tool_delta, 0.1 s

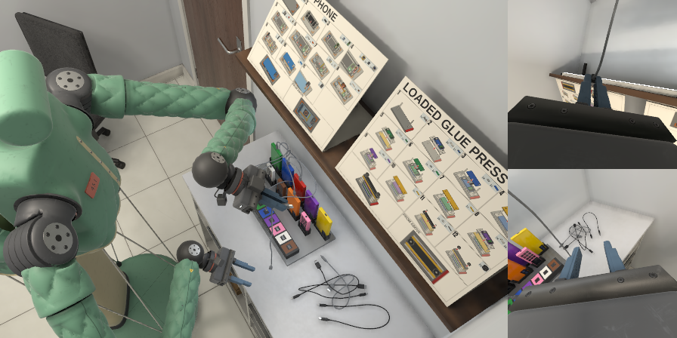R -54 1387 473, 88 43 -21, -22 -1 -97, 42. L 44 991 527, 84 50 -20, 23 0 97, 7. Base. Camera 1625, -2 84 54, 100 3 0

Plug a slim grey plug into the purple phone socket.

R486448465500475501500 L500500500500500500493 B500500500
